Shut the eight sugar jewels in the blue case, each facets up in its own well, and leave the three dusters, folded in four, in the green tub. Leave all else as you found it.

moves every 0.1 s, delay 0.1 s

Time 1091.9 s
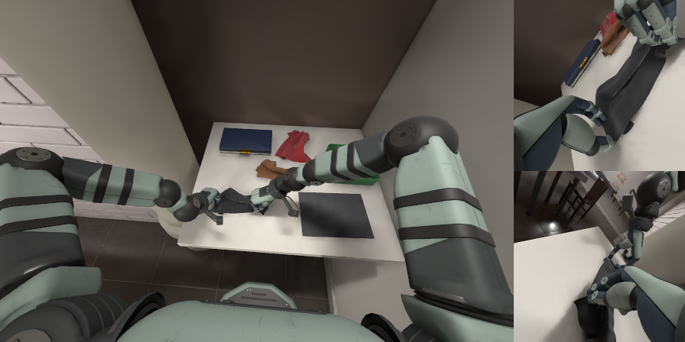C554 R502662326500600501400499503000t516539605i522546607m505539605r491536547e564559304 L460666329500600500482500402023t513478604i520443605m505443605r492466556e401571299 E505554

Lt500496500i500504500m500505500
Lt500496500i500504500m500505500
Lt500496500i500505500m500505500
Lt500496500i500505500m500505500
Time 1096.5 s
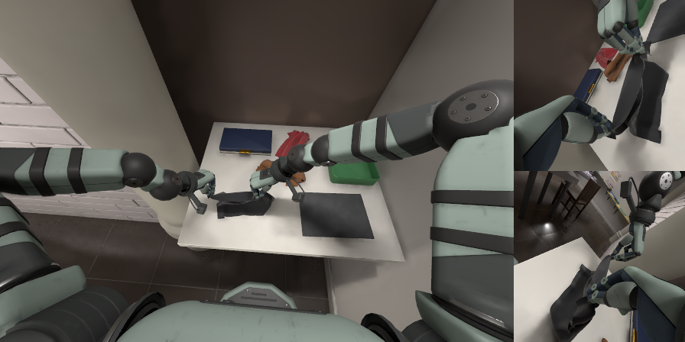C554 R503637327500600500400500508000t516539605i522546607m505538604r491536547e567541297 L461639328500600499455499411000t512465605i521459605m505461605r492464547e392557288 E505554

R502480498500501500500 L501479497500509500500
R502480498500502500500 L501479497500509500500
R501480497 L501480497500508500500
R501480497500501500500 L501480496500508500500
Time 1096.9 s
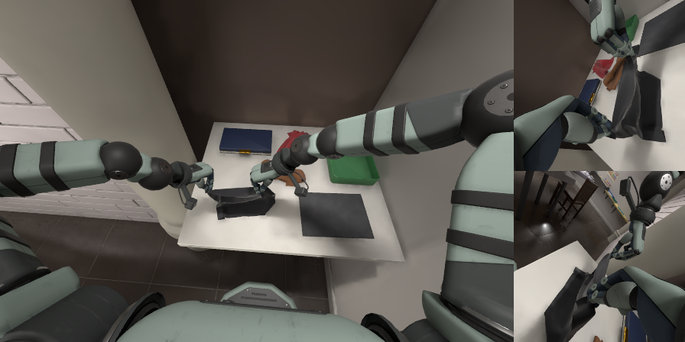C554 R503629326500600500401500510000t516539605i522546607m505538604r491536547e569534293 L461630328500600500444500417000t512465605i521459605m505461605r492464547e389554283 E505554

R501480497500502500500 L501480496500508500500
R500480496 L501480497500508500500
R501481496500501500500e505492492 L500480497500508500500
R501480497500501500500e505492492 L500479497500508500500
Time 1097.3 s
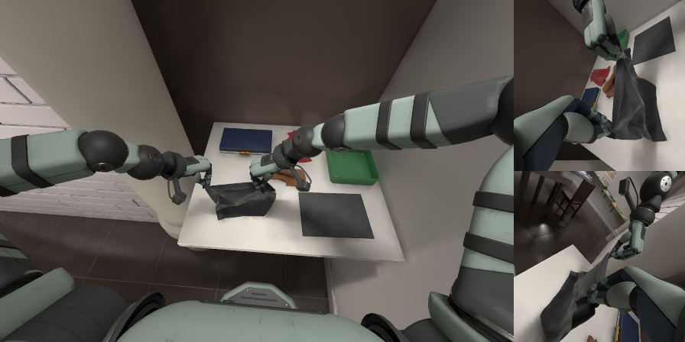C554 R503620325500600500401500512000t516539605i522546607m505538604r491536547e570529289 L461621327500600500434500425000t512465605i521459605m505461605r492464547e387552278 E505554

R501480497500501500500e503491491 L501480496500508500500
R501480497500502500500e503491491 L501480496500508501500
R501481496 L501480496500508501500
R501481496500501500500 L501480497500508500500
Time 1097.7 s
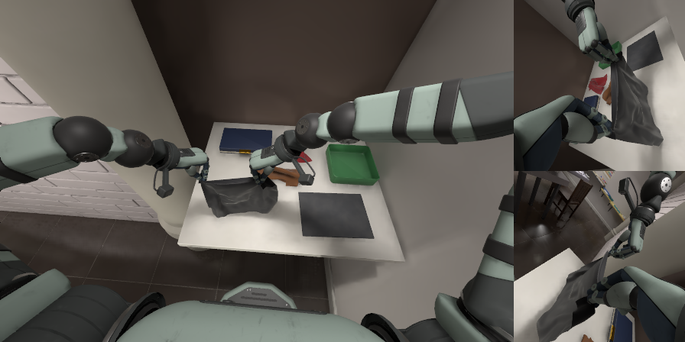C554 R503611324500600500401500514000t516539605i522546607m505538604r491536547e573525284 L461613326499600500425499433000t512464605i521459605m505461605r492464547e386550275 E505554

R501483497 L500483497500507500500
R501486498500501500500 L500486497500506500500
R501489498 L501490498500505500500
R501493498500501500500 L501492498500503500500
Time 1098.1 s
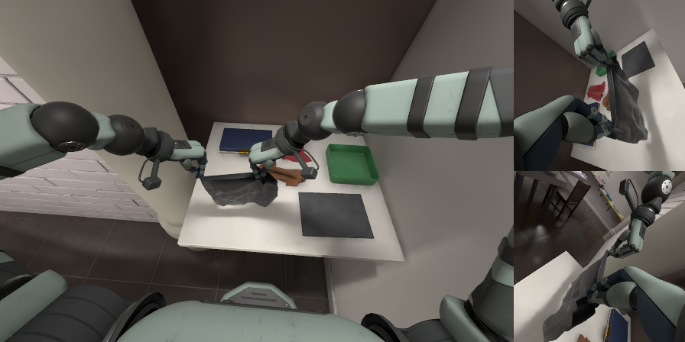C554 R503605324500600500401500516000t516539605i522546607m505538604r491536547e574521281 L461606325500600500419499441000t512464605i521459605m505461605r492464547e385548273 E505554

R501496499
hold
hold
hold
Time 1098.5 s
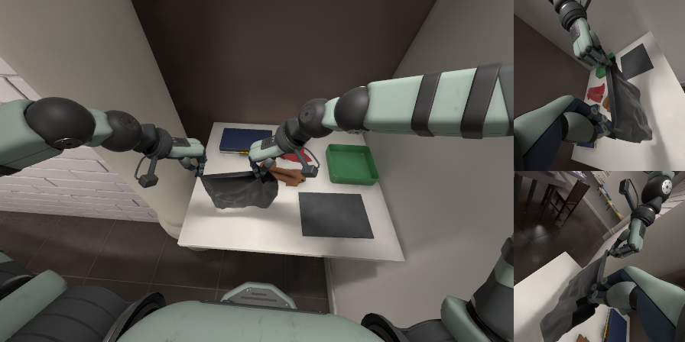C554 R503603324500600500401500516000t516539605i522546607m505538604r491536547e574520280 L461604325500600500418499443000t512464605i521459605m505461605r492464547e385547273 E505554

hold
hold
L501499499
hold
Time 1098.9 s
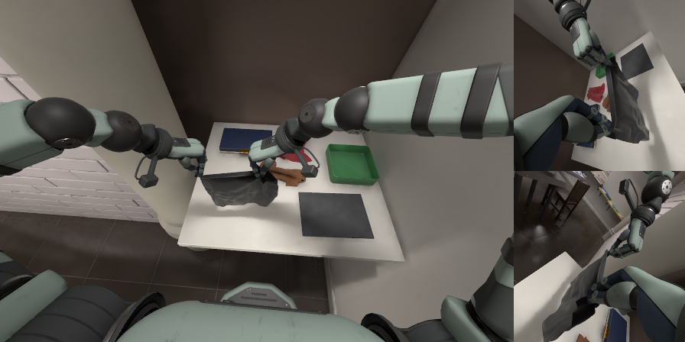C554 R503603324500600500401500516000t516539605i522546607m505538604r491536547e574520280 L461605325500600499418499443000t512464605i521459605m505461605r492464547e385547273 E505554

hold
hold
R501500499
hold
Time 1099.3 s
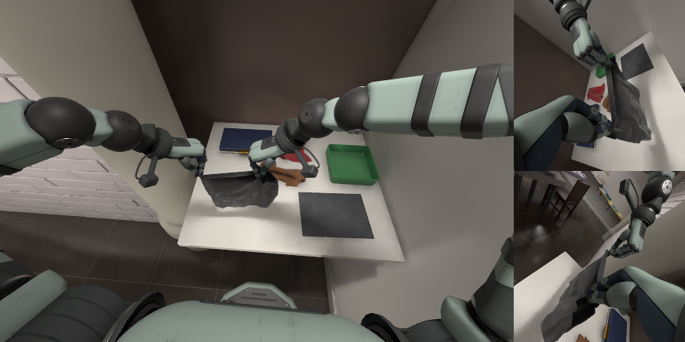C554 R503604324500600500401500516000t516539605i522546607m505538604r491536547e574520280 L461604325500600499418499443000t512464605i521459605m505461605r492464547e385547273 E505554

hold
hold
hold
R501501496 L500501497500501500500
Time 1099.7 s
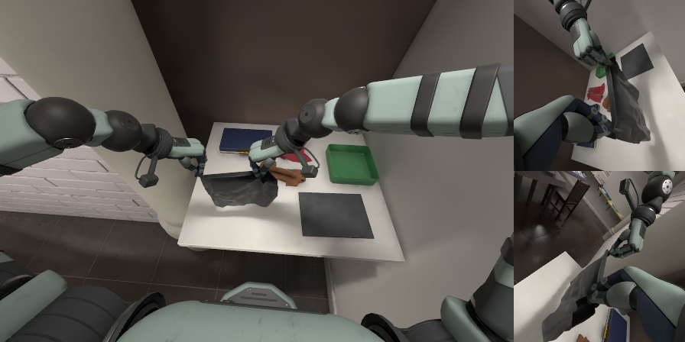C554 R503604324500600500401500516000t516539605i522546607m505538604r491536547e574521280 L461604325500600499418499443000t512464605i521459605m505461605r492464547e385547273 E505554

R500503494 L500502494500502500500
R500504492 L499504492500503500500
R499505490 L498505490500504500500
R498507488 L498507488500505500500
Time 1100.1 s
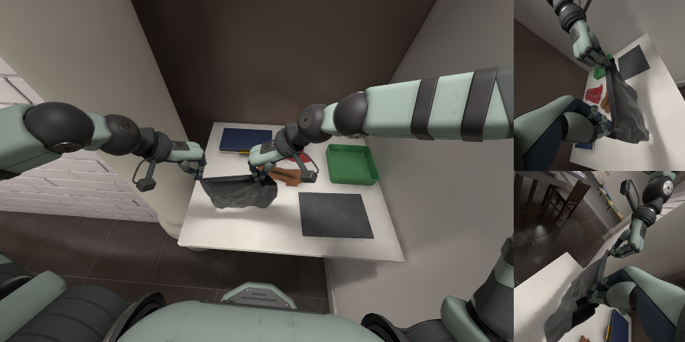C554 R502605321500600500401500516000t516539605i522546607m505538604r491536547e574520280 L461606323500600499416499445000t512464605i521459605m505461605r492464547e384549272 E505554

R498509486 L498509486500505500500
R498510486 L497510485500505500500
R497510486 L497509486500506500500
R497509485 L497509486500506500500
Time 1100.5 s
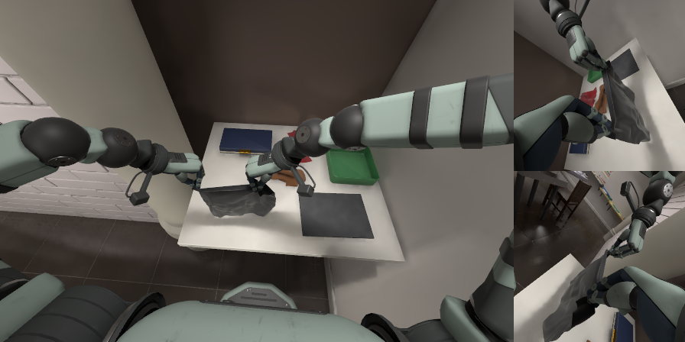C554 R501609316500600500401500516000t516539605i522546607m505538604r491536547e573521280 L459610317500600499412500452000t512464605i521459605m505461605r492464547e382552269 E505554

R498509486 L498509486500505500500
R499510490 L498510490500504500500
R500510494 L499510495
R500510500 L500510500500500501500
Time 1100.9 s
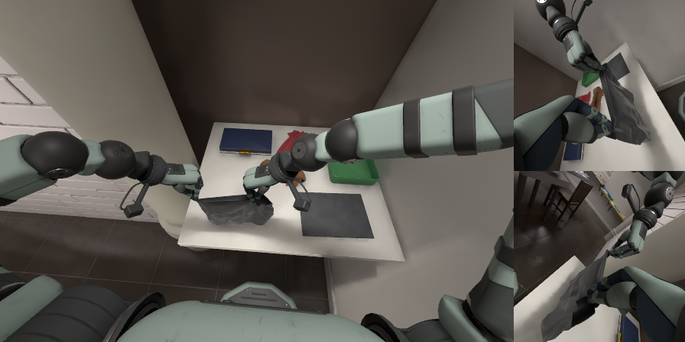C554 R499614312500600500401500516000t516539605i522546607m505538604r491536547e572521281 L458615313500600499409500458000t512464605i521459605m505461605r492464547e379557267 E505554

R501511506 L500511505500498501500
R502511511500499500500 L501511511500496500500
R502512515 L502511515500495500500
R503512517 L503511516500494500500
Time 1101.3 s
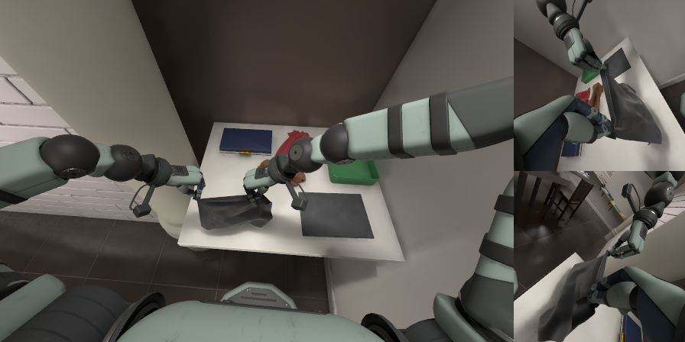C554 R499619315500600500401500515000t516539605i522546607m505538604r491536547e570524285 L458620316500600499411499454000t512464605i521459605m505461605r492464547e380557269 E505554

R503511516 L503511517501494500500e505502513
R503511516 L502511516501494500500
R502511516500499500500 L502511516500494500500
R502511516 L502511516500493500500
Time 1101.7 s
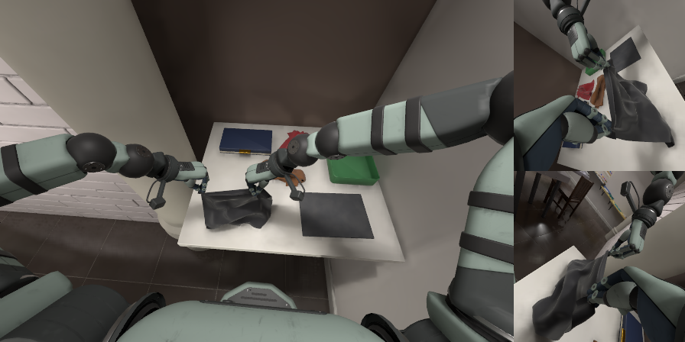C554 R500624323500600500401500515000t516539605i522546607m505538604r491536547e569529290 L459625324500600499416499446000t512464605i521459605m505461605r492464547e383557274 E505554

R503512517 L502511516501493500500
R503512516 L502511516501494500500
R503511516 L503511516500494500500
R503511516501499500500 L503511516500494500500
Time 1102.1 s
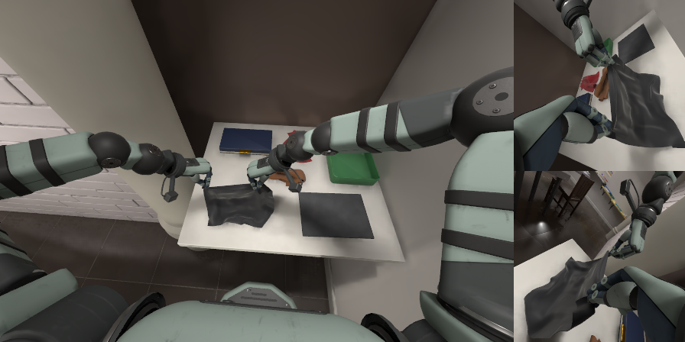C554 R501630330500600499401500514000t516539605i522546607m505538604r491536547e567535294 L459631331500600499421499439000t512464605i521459605m505461605r492464547e386557279 E505554

R502512516 L502511517501493500500
R502511516 L502511516501493500500
R502509516 L502510515500493500500
R503509515 L503508515500493500500
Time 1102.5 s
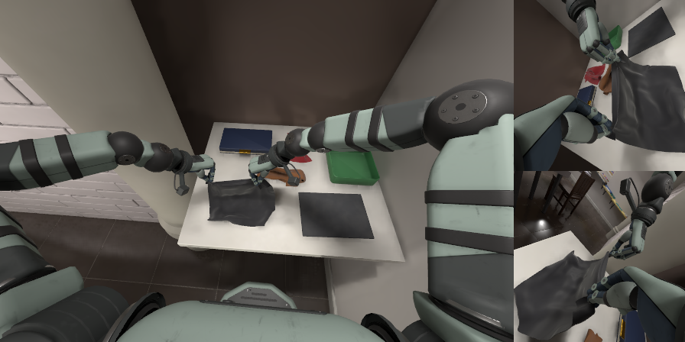C554 R502635338500600500401500513000t516539605i522546607m505538604r491536547e565541298 L460636339500600499428499431000t513464605i521458605m505461605r492464547e390557285 E505554

R503508514500499500500 L503507515501493500500
R502507514 L502507514501492500500
R502506514 L502506513500492500500
R502506513501499500500 L502505513500492500500
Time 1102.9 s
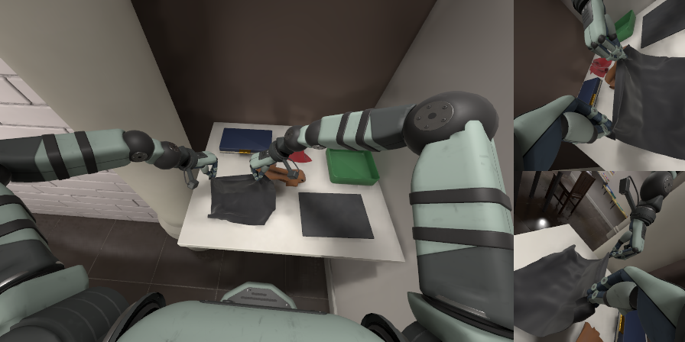C554 R502639345500600500401500512000t516539605i522546607m505538604r491536547e563546300 L461640346500600499436499423000t513464605i521458605m505461605r492464547e394558290 E505554

R502506513 L502505514501492500500
R502506513 L503506513501492500500
R502506513500499501500 L502506512500492500500
R502505511 L502505511500493500500
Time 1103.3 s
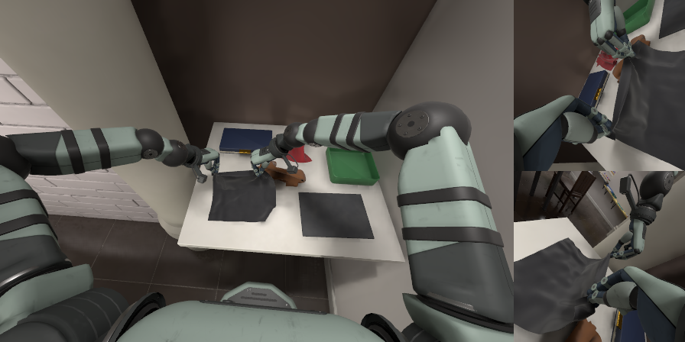C554 R503641351500600500401500511000t516539605i522546607m505538604r491536547e561551302 L461642352500600500446500416000t513464605i521458605m505461605r492464547e398559294 E505554

R502504509 L502504509500494500500
R502503506 L501502506500495500500
R501502503 L501501504501496501500
R501500501
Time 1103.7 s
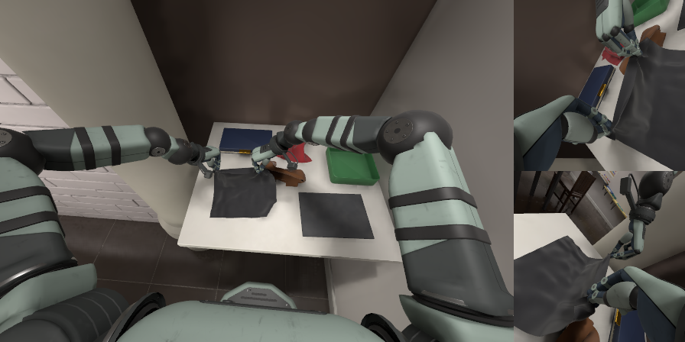C554 R503644355500600500400500510000t516539605i522546607m505538604r491536547e560556304 L461644356500600499454499411000t513464605i521458605m505461605r492464547e401559297 E505554

L501500499500500500500
hold
L500499499
hold
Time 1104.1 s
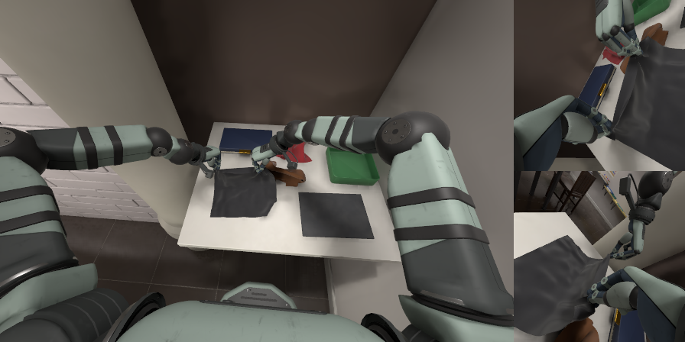C554 R503644356500600500400500510000t516539605i522546607m505538604r491536547e559557304 L462645357500600500454500411000t513464605i521458605m505461605r492464547e402559298 E505554

hold
R500497498500499500500 L500496498
R499494497 L499493497500501500500
R498490496500500500500 L498491496
R497487495 L497488495500502500500e494500495
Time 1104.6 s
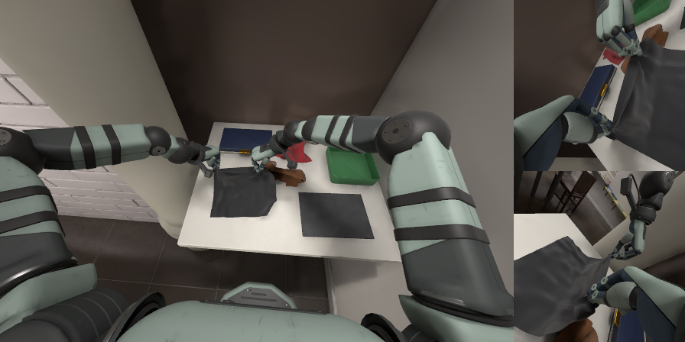C554 R503643355500600500400500509000t516539605i522546607m505538604r491536547e559556304 L461643356500600500453500411000t513464605i521458605m505461605r492464547e401559297 E505554

R496484495 L496484494500503500500e493497493
R495482494 L495482494500503500500
R494481493 L495481494500503500500
R495481494 L495481494500504500500
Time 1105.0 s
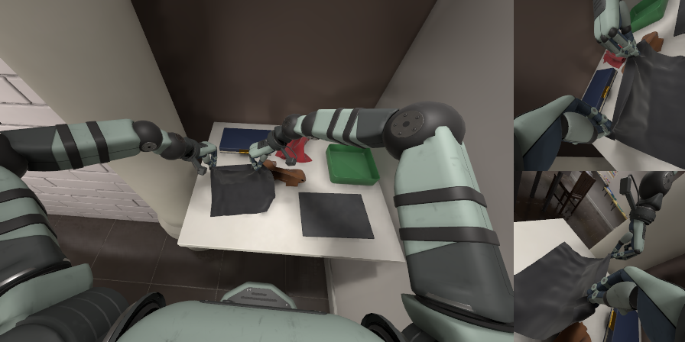C554 R501636354500600500400500509000t516539605i522546607m505538604r491536547e559551302 L459637355500600500450500413000t513464605i521458605m505461605r492464547e398556293 E505554

R496482495 L496481495
R496482497 L496482497500502501500
R496483500 L496483500500503500500
R497484502500501500500e498498500 L497484502
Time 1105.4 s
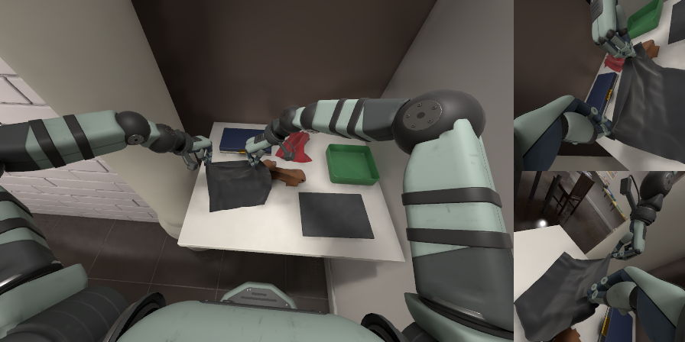C554 R498628352500600500400500509000t516539605i522546607m505538604r491536547e559545301 L457629353500600500446500416000t513464605i521458605m505461605r492464547e395553290 E505554

R498485503e499500501 L498485504500501500500
R498486505500501500500 L498485505500501501500
R499486506 L498485506
R498486506500501500500 L499485506500501500500
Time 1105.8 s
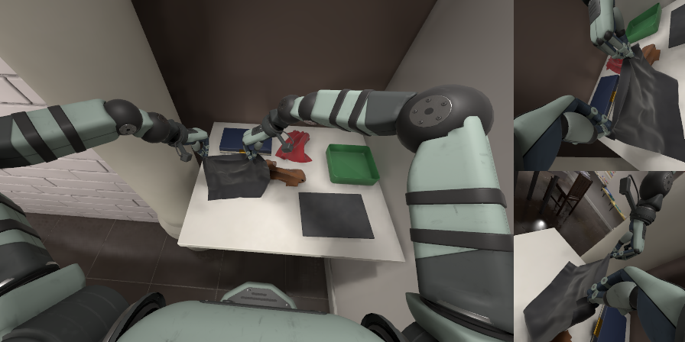C554 R497622354500600500401500511000t516539605i522546607m505538604r491536547e559544300 L455623355500600500444499417000t513464605i521458605m505461605r492464547e395551288 E505554

R498485506 L499485506
R498486505500501500500 L498486505500501500500
R499488504 L498488504
R500491504500501500500 L499490504500501500500
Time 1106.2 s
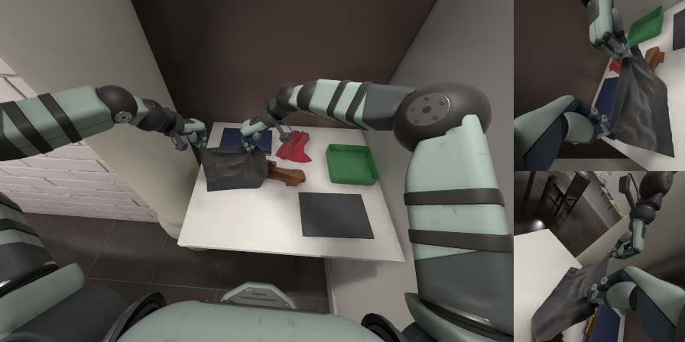C554 R495616357500600500401500512000t516539605i522546607m505538604r491536547e557543299 L454617358500600499443499418000t513464605i521458605m505461605r492464547e396548288 E505554

R500494503 L500493503
R500496502 L500496502
R500499500 L501499501
R501501499 L501501499
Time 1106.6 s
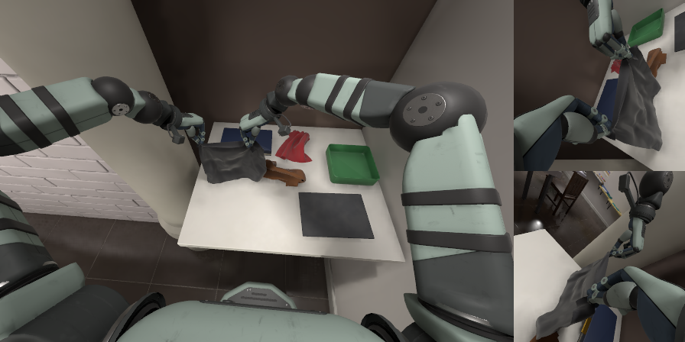C554 R495613359500600500401500513000t516539605i522546607m505538604r491536547e555543299 L453614360500600499442499418000t513464605i521458605m505461605r492464547e397547288 E505554

R501503497 L501503497
R501505494 L500505494
R501507491 L500507491
R500508489 L500509489
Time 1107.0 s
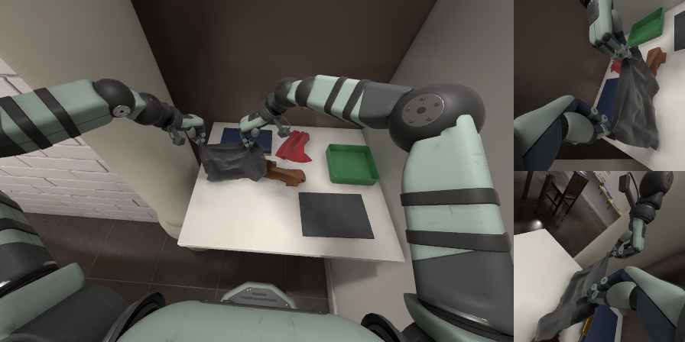C554 R495615358500600500401500513000t516539605i522546607m505538604r491536547e556543299 L453615360500600499442499418000t513464605i521458605m505461605r492464547e396548288 E505554

R500510486 L500510486
R500511483 L500512483e492510496
R500512482 L499512483
R499512482 L499512483
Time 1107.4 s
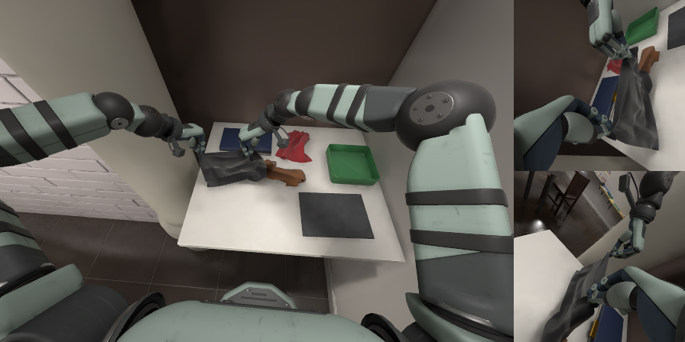C554 R494619353500600500401500513000t516539605i522546607m505538604r491536547e557541299 L453620354500600499442499418000t513464605i521459605m505461605r492464547e393550286 E505554

R499512483 L500512483
R500512483 L499513483
R500513483 L499513483
R500513483 L500513483
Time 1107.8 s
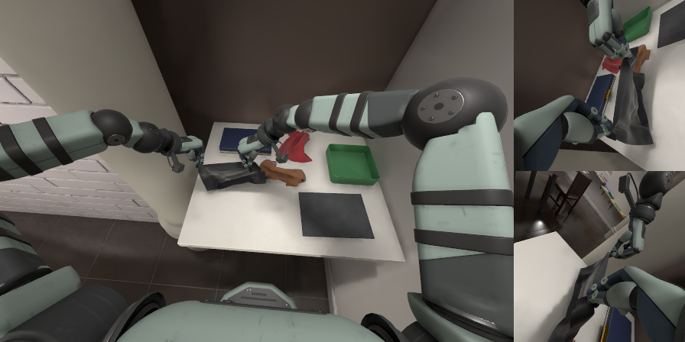C554 R494625346500600500401500513000t516539605i522546607m505538604r491536547e559541298 L452626347500600499442499418000t513464605i521459605m505461605r492464547e390554283 E505554

R499513483 L500513483
R499513483500499500500 L499513483
R500513483 L499513484
R500514483 L499513484
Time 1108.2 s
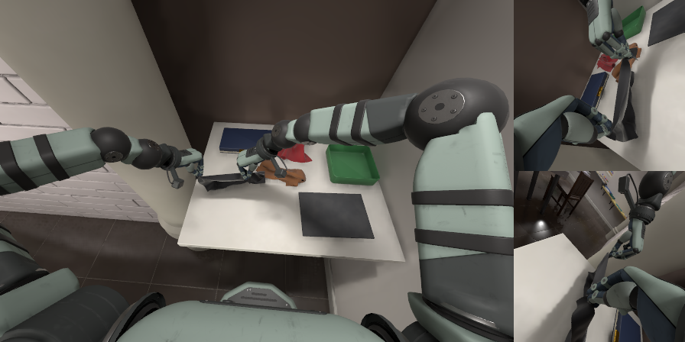C554 R493631339500600500401500512000t516539605i522546607m505538604r491536547e559541299 L451632340500600499442499418000t513464605i521459605m505461605r492464547e386557280 E505554

R500514484 L500513483
R499513484e502507503 L500513483
R499513484500499500500 L499513484
R500513483 L499514484
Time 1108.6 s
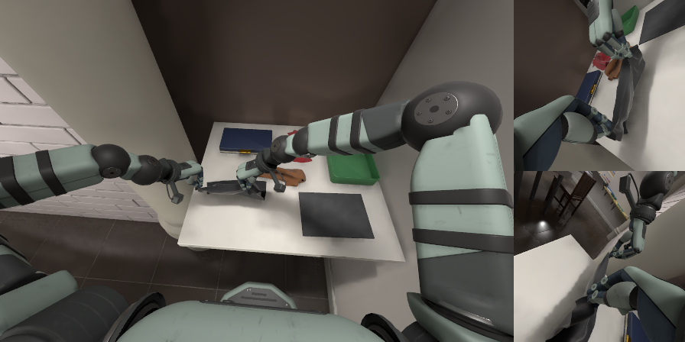C554 R492637332500600500401500512000t516539605i522546607m505538604r491536547e559543299 L451638333500600499442499418000t513464605i521459605m505461605r492464547e384561277 E505554

R500513483 L499514483
R500513484 L499513483
R499514483500499501500 L500513483i494516492
R499513483 L500513484
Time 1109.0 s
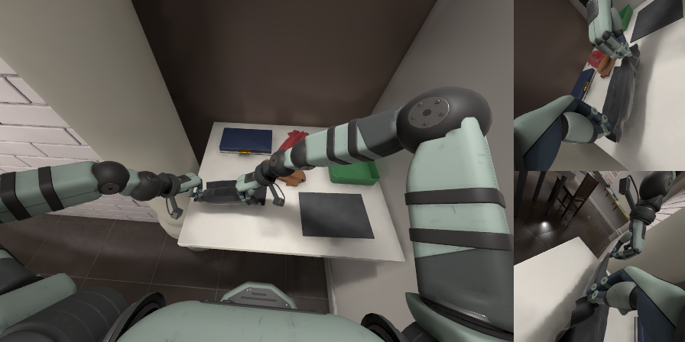C554 R492644326500600500401501511000t516539605i522546607m505538604r491536547e559545300 L450645326500600499442499418000t512464605i521459605m505461605r492464547e382565274 E505554

R500512484 L500513484
R500512484500499500500 L499512485500499500500
R499511485 L499511485500498500500
R499510486 L499510486501498500500
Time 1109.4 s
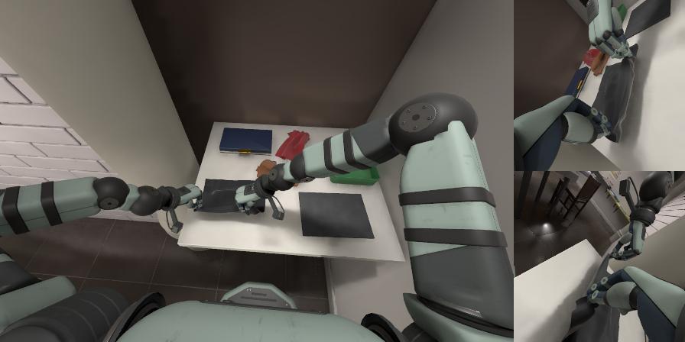C554 R491649319500600500400500509000t516539605i522546607m505538604r491536547e558548302 L450650320500600499443499418000t512464605i520459605m505461605r492464547e380568272 E505554

R500509487501499500500 L500509486500497500500
R500509487 L500509487500496500500
R500509487 L500508487500496500500
R500508487500499500500 L500508487500497500500
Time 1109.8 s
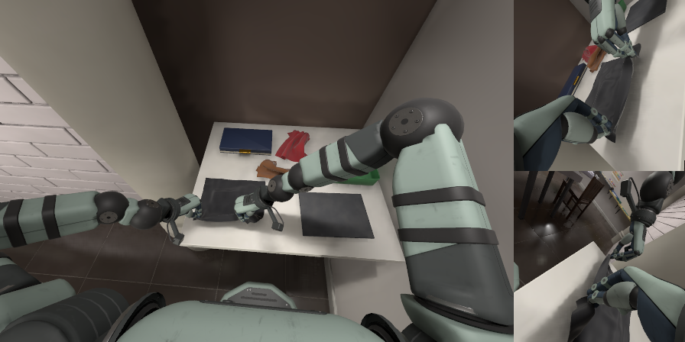C554 R491654314500600500400500508000t516539605i522546607m505538604r491536547e557550303 L449655314500600500447499415000t512464605i520459605m505461605r492464547e379571269 E505554

R500508487 L499509487500497500500
R500508487500499500500 L499508488500496500500
R500507488 L500507489500496500500
R500506491 L500506490
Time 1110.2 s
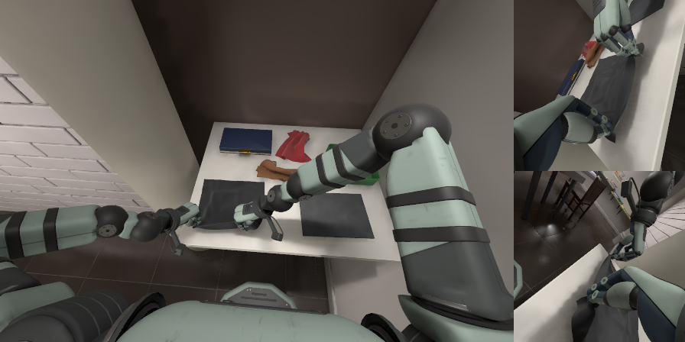C554 R490658308500600500400500507000t516539605i522546607m505538604r491536547e556553304 L449659309500600499451499413000t512464605i520459605m505461605r492464547e378574267 E505554

R500504493 L500504493500498500500
R500503494500499500500 L500503495
hold
hold
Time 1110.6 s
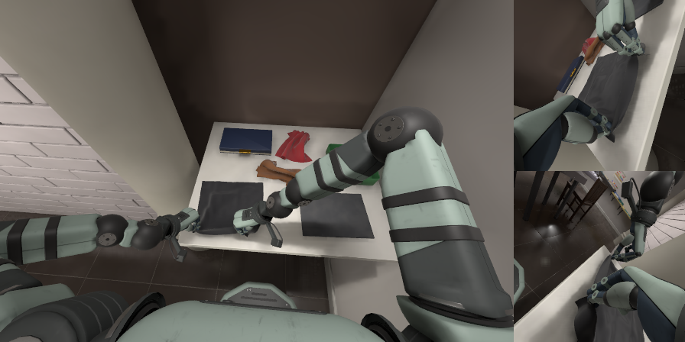C554 R490660305500600500400500506000t516539605i522546607m505538604r491536547e555555304 L448661306500600499454499411000t512463604i520460605m505460605r492464547e377576266 E505554

hold
hold
R501502500 L501502499501499500500
R501504500 L501505500501497500500
R501505500 L500506500500497500500
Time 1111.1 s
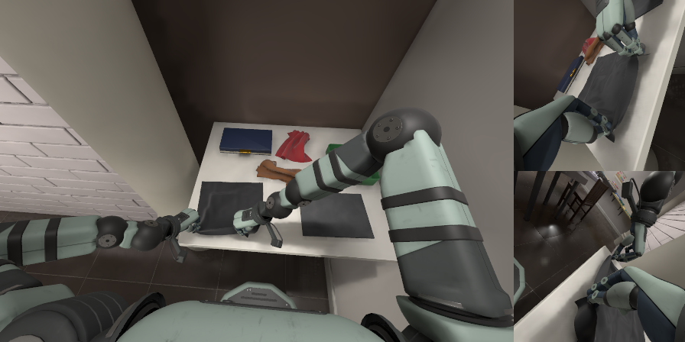C554 R490661305500600500400500506000t516539605i522546607m505538604r491536547e555555304 L448662306500600500455500411000t512463604i520460605m505460605r492464547e377576266 E505554

R501506501 L500506500500497500500
R501506501 L500506500500497500500
R501505500 L500506499500497500500
L501503499
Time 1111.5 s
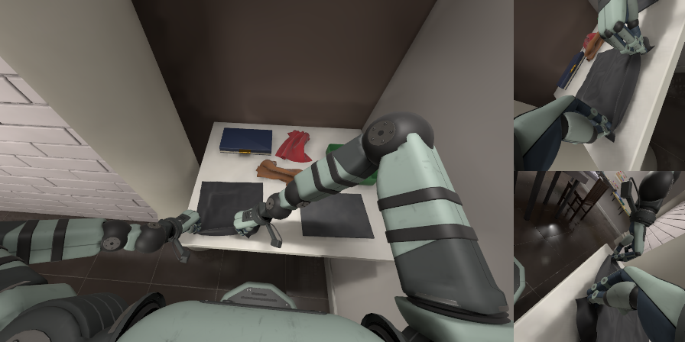C554 R490664306500600500400500506000t516539605i522546607m505538604r491536547e554557305 L448665306500600499459499409000t512463604i520460605m505460605r492464547e378577268 E505554

hold
R501500500
hold
hold
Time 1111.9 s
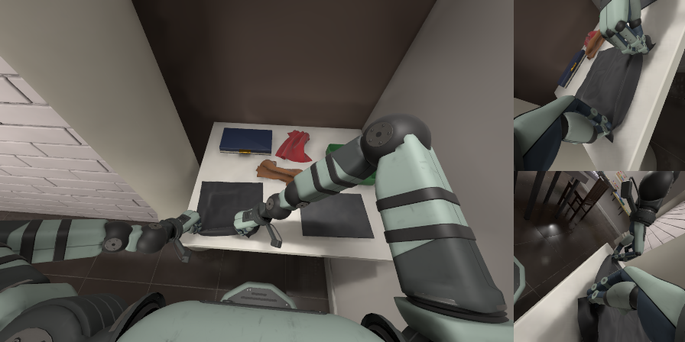C554 R490664306500600500400500506000t516539605i522546607m505538604r491536547e554558305 L448665307500600500460500408000t512463604i520460605m505460605r492464547e379577269 E505554

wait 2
R501500499
R501501499 L500500499
hold
R500501499 L501500499
hold
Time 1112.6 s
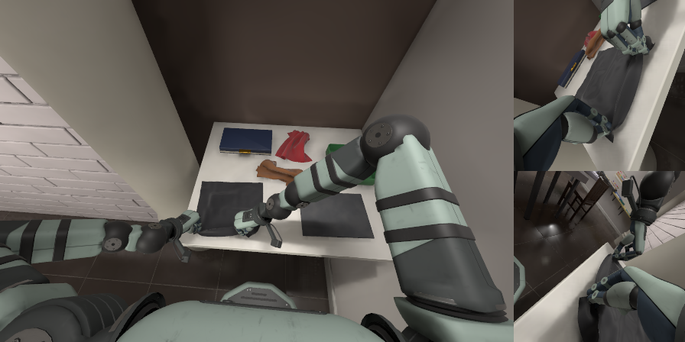C554 R490665306500600500400500506000t516539605i522546607m505538604r491536547e554559305 L448665307500600500460500408000t512463604i520460605m505460605r492464547e378577269 E505554

R501501499
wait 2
Rt502533482i493481491m498488492 Lt505470482
Rt500521490i496491496m499497497r500499502 Lt503480489i497507496m499507494r500500502
Rt498496499i499509500m500514501r500498505 Lt501500498i500492501m501490501r500501504
Rt498477500i500519499m501525502r500499506 Lt501517501i501481502m501483501r500501506
